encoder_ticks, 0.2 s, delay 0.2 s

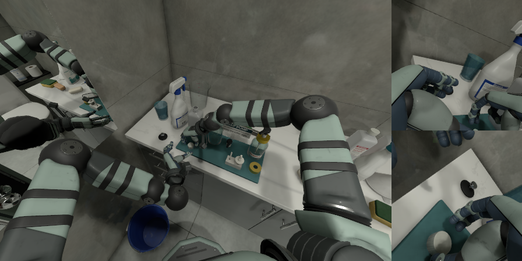R joints 107 31 56 95 28 -4 -75, 550 -79 45, 0 -1 -100, 61 79 -1, 42, tips 13 12 105, 20 67 105, 5 67 105, -8 34 56. L joints 94 9 48 123 -22 105 11, 477 -28 116, 74 -62 -27, -64 -77 1, 80, tips 13 7 104, 18 -86 105, 3 -86 105, -11 -86 102. Torso joints 735. Base. Head -12 48. Camera 133 -17 607, 65 -14 -75, -21 -98 0
3269,2400,2681,3127,2364,2008,1197,42,13,12,105,20,67,105,5,67,105,-8,34,56,3122,2151,2599,3448,1802,3241,2172,80,13,7,104,18,-86,105,3,-86,105,-11,-86,102,735,0,0,2048,1912,2595

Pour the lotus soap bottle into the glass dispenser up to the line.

3250,2396,2672,3121,2347,2020,1188,42,13,12,104,20,67,105,5,66,105,-8,34,55,3122,2151,2599,3448,1802,3242,2172,80,13,7,104,18,-86,105,3,-86,106,-11,-86,102,735,0,0,2048,1913,2594
